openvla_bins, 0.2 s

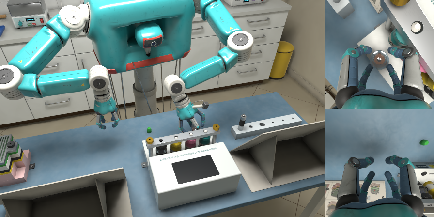R -218 56 1029, 2 76 65, 86 32 -40, 38, tips 0 -26 123, 26 0 123, 0 26 123, -26 0 123. L 132 82 1048, 42 79 45, 31 35 -89, 52, tips 0 33 123, 32 0 123, 0 -33 123, -33 0 123. Base. Camera 838, -2 -76 -65

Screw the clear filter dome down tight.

128 128 128 128 128 128 79 128 128 128 128 128 128 128 128 128 128 128 128 128 128 128 127 82 88 87 128 123 128 125 128 128 128 133 128 133 128 128 128 128 128
